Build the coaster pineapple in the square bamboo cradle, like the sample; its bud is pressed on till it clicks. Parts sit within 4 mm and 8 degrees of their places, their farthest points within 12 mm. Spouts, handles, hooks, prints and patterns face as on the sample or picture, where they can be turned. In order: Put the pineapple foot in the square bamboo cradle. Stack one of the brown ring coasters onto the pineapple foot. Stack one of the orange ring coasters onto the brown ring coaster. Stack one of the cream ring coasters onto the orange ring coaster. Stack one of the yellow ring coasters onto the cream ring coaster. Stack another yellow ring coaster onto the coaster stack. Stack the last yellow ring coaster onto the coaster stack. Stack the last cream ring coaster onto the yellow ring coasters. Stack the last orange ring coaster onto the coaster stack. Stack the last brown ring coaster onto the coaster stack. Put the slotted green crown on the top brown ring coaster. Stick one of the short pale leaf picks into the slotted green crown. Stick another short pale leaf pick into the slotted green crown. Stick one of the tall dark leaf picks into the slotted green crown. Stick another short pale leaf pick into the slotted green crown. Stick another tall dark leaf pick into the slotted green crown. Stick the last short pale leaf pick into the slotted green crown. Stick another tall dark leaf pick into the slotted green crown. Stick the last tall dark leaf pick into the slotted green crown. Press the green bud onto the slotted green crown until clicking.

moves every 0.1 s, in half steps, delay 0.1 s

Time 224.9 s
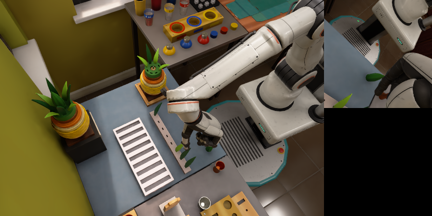C561 R538715328487593465587528540022t521536676i521598678m509561605r486557594l470555585e605605376

hold
hold
R496506499
R492516497500498500500t500502500i500496499
R489526493t500504500i500494499
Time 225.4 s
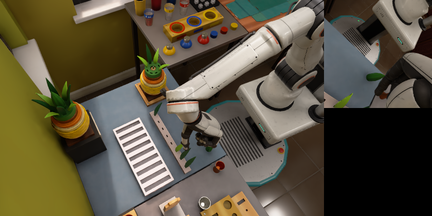C561 R538716328487593465587527540022t521536676i521597678m509561605r486557594l470555585e605605376

R487528492i500495500
R485528492t500503500i500496500
R487526494t500503500i500496500
R489524495t500503500i500495500
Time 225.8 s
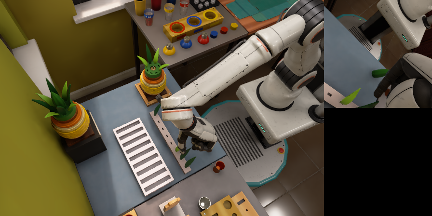C561 R534723326488593465587527541014t521541676i522591678m509561605r486557594l470555585e599609373

R489524495t500504500i500496500
R490520497t500504500i500495500
R492516497t500503500i501495500
Rt500503500i501495500
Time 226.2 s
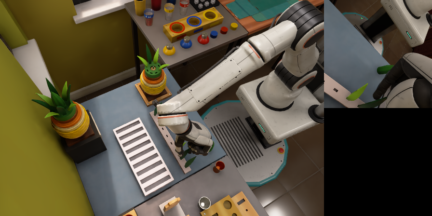C561 R532727324488593465587527541008t522545676i522586678m509562605r486557594l470555585e596611371

Rt499504500i500495500
Rt500504500i500495500
Rt500504500i500495500
Rt500504500i501495500
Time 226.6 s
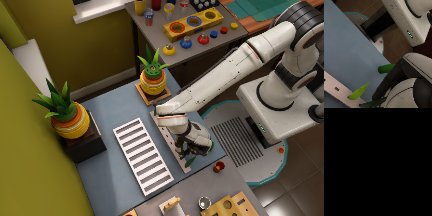C561 R532728324487593465587527541000t521549676i523579678m509562605r486557594l470555585e595611371

Rt500504500i501495500
Rt500504500i500499500
Rt500504500
Rt500501500i500496499
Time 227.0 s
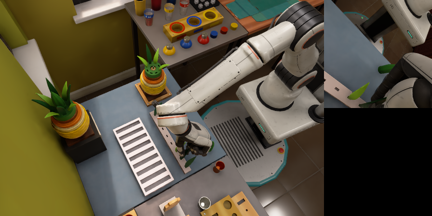C561 R532728324487593465587527541000t522553677i523576679m509562605r486557594l470555585e595611371

Rt500505498i501490497m500500499r500500498l500500498
Rt501509496i503486495m500500495r500500496l500500496
Rt501512496i502486495r500500496l501501496
Rt500509497i501492497m500500495r500500496l501501496
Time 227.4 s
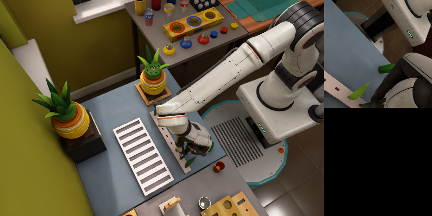C561 R532728324487593465587527541000t522553676i524573678m509562601r486557591l470556582e595611371

Rt500505499i500496499m500500496r500500496l501501496
Rm500500496r500500496
R502490502m500500496r500501496l500501497
R502482502500498500500m500501496
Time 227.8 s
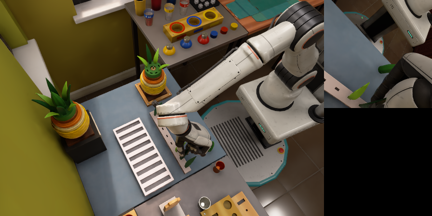C561 R532728324487593465587527541000t521553676i523574679m509562596r486557586l470557577e595611371

R502476502
R500474502500496500500r499502498l500501499
R494474503500488500500
R485476506502480500500
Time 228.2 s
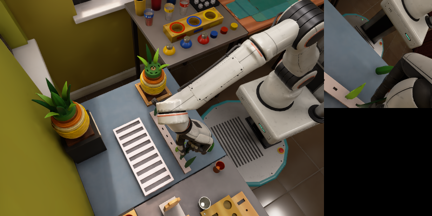C561 R532723324488593465586527544000t521553676i523574679m509563593r486559583l470558575e597610371

R481476508502472500500t501507498i501493498
R477470507502466502500t501508497i501492497m500501498r500501498l500500499
R475468507504462502500t501509497i501491497l500500498
R475468505504462502500t502511497i502490497m500501498r500501498l500501498
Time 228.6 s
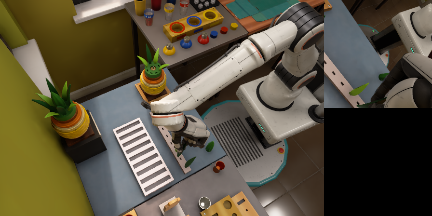C561 R527716326497593464571527565000t521554676i523574678m509564591r486560581l469559574e594612370

R475468505504464502500t501512497i502489496m500500498
R475468507504464502500t501512496i502488495
R475468507502462502500r499501499
R475468505502462502500i502488496
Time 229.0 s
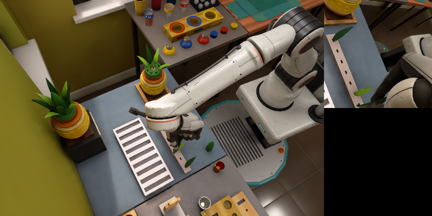C561 R522710327505594466553526581000t521554676i523574678m509564589r486561580l469560573e593613368

R475468505504464502500
R475468505504464502500
R475468507501462504500
R475466507501462504500
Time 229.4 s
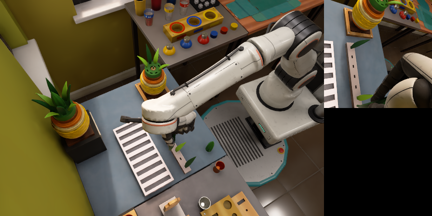C561 R517703328514595470528525593000t521554676i524574678m509564589r485561580l469560573e592615366

R475466505501464504500
R475468505501464504500
R475468505501462504500
R477466507499462504500
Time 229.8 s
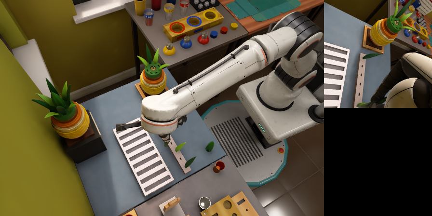C561 R511696330520595476500525597000t521554676i524574678m509564589r485561580l469560573e592615366

R477466507499464504500
R477466507499464504500
R477470509499464504500
R478470513499464504500
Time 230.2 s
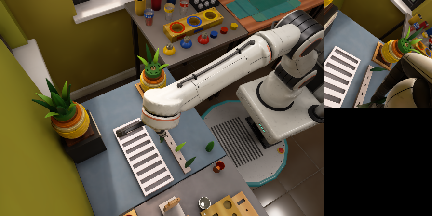C561 R506689331524595482472525593000t521554676i524574678m509564589r485561580l469560573e593614366

R479472520499464504500
R481474522499464504500
R484478528499462504500
R486480534499462504500
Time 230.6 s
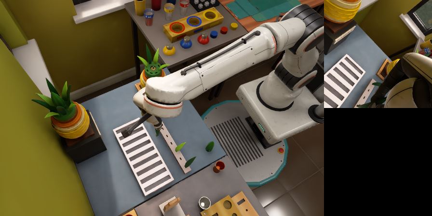C561 R501683336527596491444524579000t521554676i524574678m509564589r485561580l469560573e597610370

R484482542497464506500
R486484547497464506500
R489486553498464504500
R489488557498464504500
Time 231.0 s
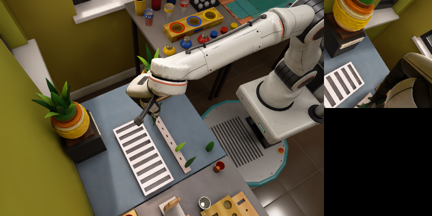C561 R498681345527596496426524562000t521554676i524574678m509564589r485561580l469560573e601607375

R490492563498464504500
R493494568498464504500
R495494572498464504500
R494496576498462504500t503512497
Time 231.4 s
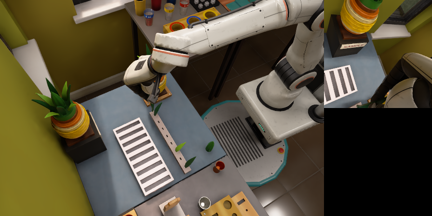C561 R496679361527596503410524535000t521554676i524574678m509564589r485561580l469560573e609602384

R494498578498464504500
R494498578498464504500
R494496576498464504500
R494498576498464502500
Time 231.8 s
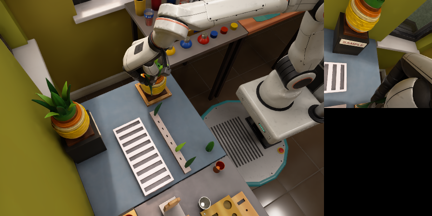C561 R494680375524597508403523511000t522554676i524574678m509564589r485561580l469560573e612601388

R496500576496464501500
R495500574496464501500
R495500574498462502500
R495502570498464502500
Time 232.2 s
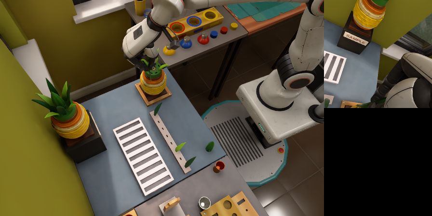C561 R493680392521597512404523483000t522554676i524574679m509564589r485561580l469560573e613600393

R498506562498466502500
R497506552498470500500
R498506532498478500500
R500508518498486500500
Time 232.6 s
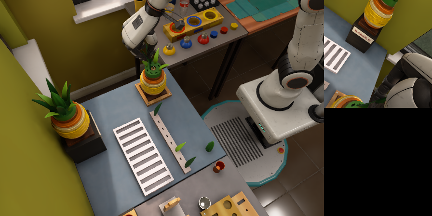C561 R492681404518597515411522460000t522554676i524574679m509564589r485561580l469560573e610601397

hold
hold
Rt501508497i501492497
R502498498502500500500t501505498i501495498
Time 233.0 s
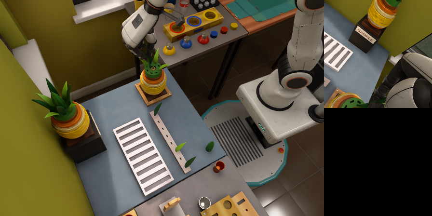C561 R492682406517597515413522456000t522554676i524574679m509564589r485561580l469560573e608602398

Rm500500502r500500501l501499501
Rr500499502
Rm500499502l501499502
hold
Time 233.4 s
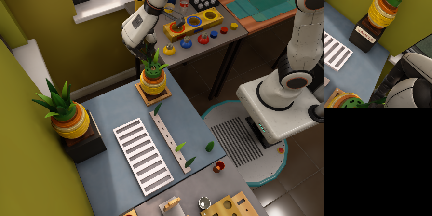C561 R492682405517597515413522456000t522554676i524575678m509563591r485560582l469558574e608602398

hold
hold
hold
R504498499
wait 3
R492500499497498496500
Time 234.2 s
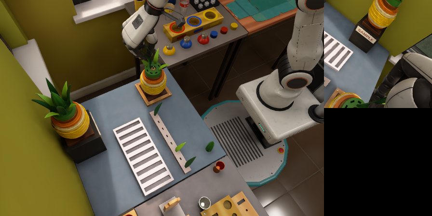C561 R492682405517597516413522456000t522554676i524575678m509563592r485560582l469558575e609602398

R484500498495498491500
R482502500495498491500m500500501
R488500498497498494500
R494502499
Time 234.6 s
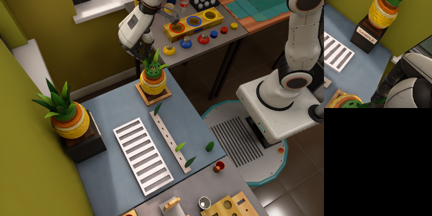C561 R489682405522597513414525455000t522554676i524575678m509563592r485560582l469558575e603604399

R498504500
R500504500
R502504500
R502504500
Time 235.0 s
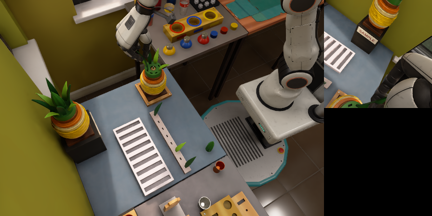C561 R488683405523596513415526454000t522554676i524575678m509563592r485560582l469558575e600605399

R502504500
R502504498502500502500
R504504497504500502500
R504500497504500502500
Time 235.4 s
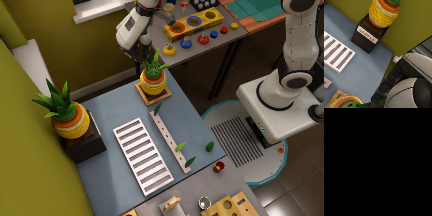C561 R488685405522597513415526454000t522554676i524575678m509563592r485560582l469558575e601605399

R502498498
hold
hold
R507500493509500505500
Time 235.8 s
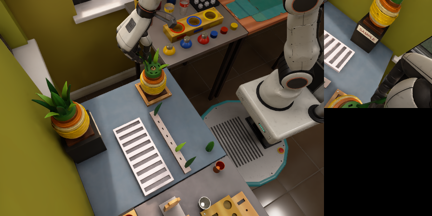C561 R488685404522597515415526455000t522554676i524575678m509563592r485560582l469558575e602605399

R512504485519500510500
R515506480523500511500
R514508482519500510500t502507498i501493498m500501499l501500499
R509508489511498507500t502509498i501492498m500501498r500501499
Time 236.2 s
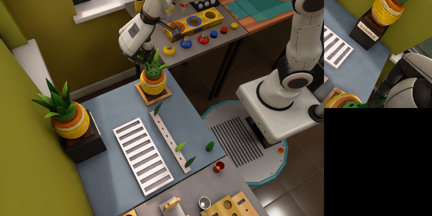C561 R489686402516595525413526458000t522554676i524575678m509563592r485560582l469558575e607602396

R504508497t502510497i501490497m500501498r500501498l500501498
R502506500t501508497i501492497m500500498
Rt501505498i501495498m500500499
Rm500500501r500500501l501499501
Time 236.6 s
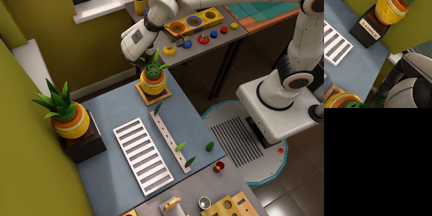C561 R490688401513594530413525458000t522554676i523574678m509564590r486561580l469559573e610601395

hold
Rm500499502l501499502
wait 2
R502502500
R502504500m500500501r500499501
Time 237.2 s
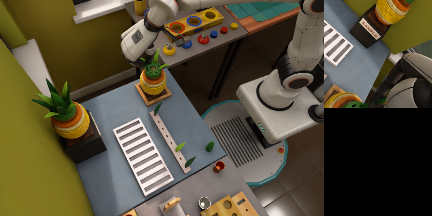C561 R490688401513595530413525458000t522554676i523575678m509563592r486561582l469558574e610601395

R502504500
hold
hold
R502502500t501507498i501493498m500500499r500501499l501500499
R502504500t501508498i501492498m500501498r500501498l500501499
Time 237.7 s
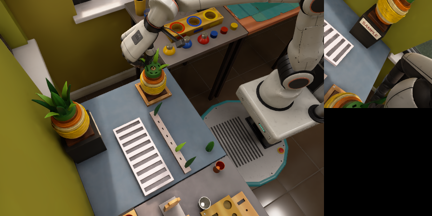C561 R490689401513595530413525458000t522554676i524575678m509563593r486560582l469558575e610601395

R502504500t502510497i502491497m500501497l500501498
Rt502511497i502489496r499501498
Rt502512497i502488496
Rm500500499
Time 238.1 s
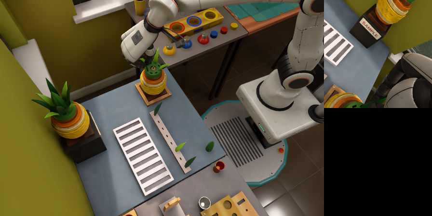C561 R490689401513595530413525458000t522555676i524574678m509564590r486561580l469559573e610601395

hold
hold
R502502502t501508497i501491496
R502500502t500503499i500497499
Rt500499500i500501500
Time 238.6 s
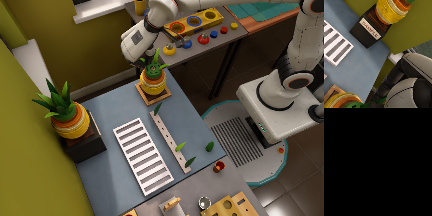C561 R490689401513595530413525458000t521555676i523575679m509564589r485561580l469559573e609601395

R504498501i500501500
Rt500498500i500501500
R502496500t500498500i500502500
R496488498t500494500i499507500m500499503r500499502l500499502
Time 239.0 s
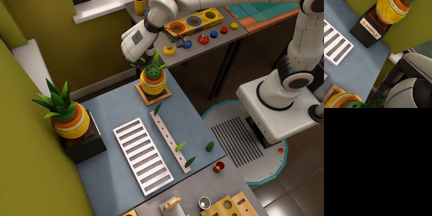C561 R490689401513595530413525458000t521553676i523577679m509564589r485561580l469559573e610601395

R493480495t500489500i498513499m500500503r500500505l500500504
R491472495t500485500i498516499m500498509r500499506l500499505
R489466495t500487501i499514500m500499505r500499504l501499505
R487460492t500493500m500497507r501496506l502497505
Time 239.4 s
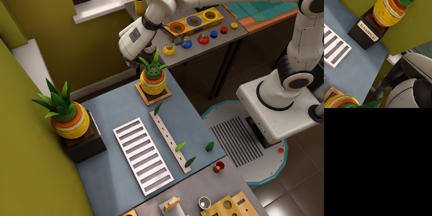C561 R488683400513595530413525458019t521537676i522594678m509562597r485560586l468558578e608602395

R486458486500502500500t501499500m500498506r500498507l502498504
R495470477502512498500r500498505l501498504
R506488467502524498500m500501503r500500503l500500503
R517508458502532498500m500501502
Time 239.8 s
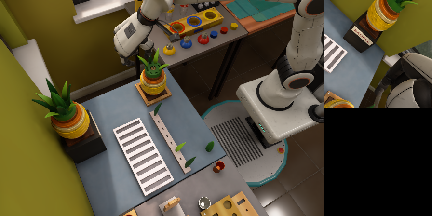C561 R486677396516594530410526464021t522536676i522597678m509560602r486557593l470555583e606602394

R526520455502536496500m500501502
R528526455502536496500m499501502
R528528455502536496500l501500500
R530528455502536496500m500501501
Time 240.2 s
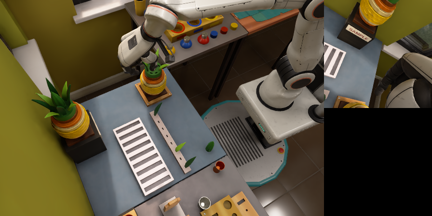C561 R491682387525593525405528490022t522536676i522597678m509561605r486557593l469556584e608602390

R530528455501538496500
R527526459501538496500
R527526461501536496500
R527526463501536496500
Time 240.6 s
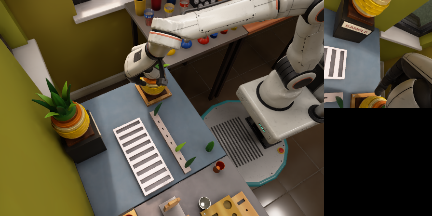C561 R498689375534593516407531521022t522536676i522597678m509562605r486557594l470556584e607602386

R526524467501538496500
R526524471501538496500
R526524471499538496500
R524522473499536496500
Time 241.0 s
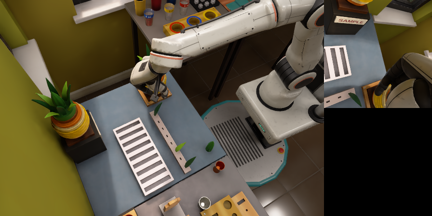C561 R503694369539592507416532543022t522536676i522597678m509562605r486557594l470556584e606603384

R523520477499536494500
R523518481499536494500
R522518483499536496500
R522518485498536498500
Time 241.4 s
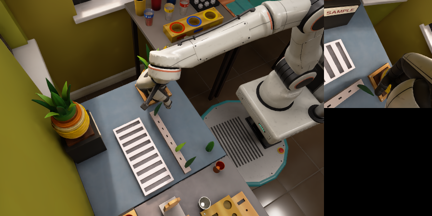C561 R508698363541591495432535565022t522536676i522597678m509562605r486557594l470556584e603605381

R524518485497538496500
R522518487497538496500
R522516489497536496500
R522516489497536496500
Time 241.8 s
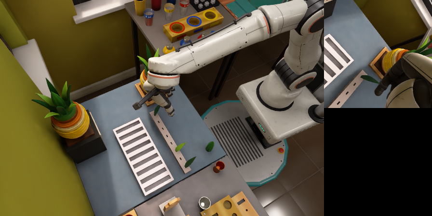C561 R513703358539590479457538582022t522536676i522597678m509562605r486557594l470556584e601606380

R524516489498536498500
R524516489498536498500
R524516489496538498500
R522516489496538498500
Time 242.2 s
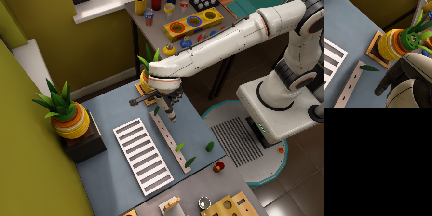C561 R517706355534589469478539589022t522536676i522597678m509562605r486557594l470556584e601606380

R524518489496536498500
R526516487496536498500
R526516487496538499500
R524516487496536499500
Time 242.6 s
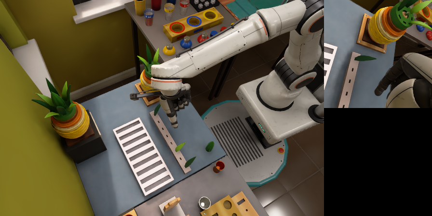C561 R522711351522588457508542590022t522536676i522597678m509562605r486557594l470556584e602605381

R524516487494536499500
R526516487494536499500
R526516487496536499500
R526514487496536499500
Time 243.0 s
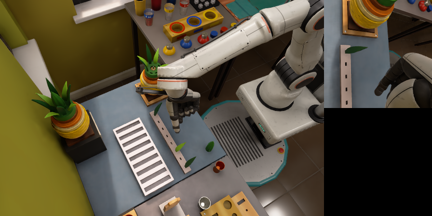C561 R526715347509586450532545583022t522536676i522597678m509562605r486557594l470556584e605604382

R526516487496538499500
R526516487496538499500
R524516485496536501500
R526516485496536501500
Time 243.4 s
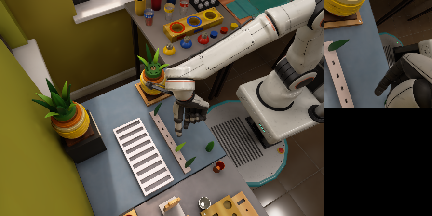C561 R530719344493585447554548569022t522536676i522597678m509562605r486557594l470556584e609602383

R526516483496536501500
R526516485498536502500
R526516485498536502500
R524514487496534501500
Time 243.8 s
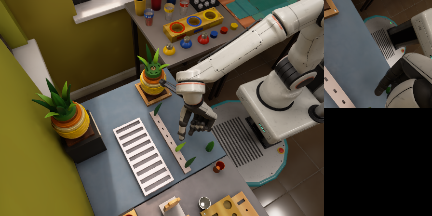C561 R534722341479584450569550553022t522536676i522597678m509562605r486557594l470556584e612601384

R520512486496528501500
R515508490498520500500
R511504495498514500500
R506502499
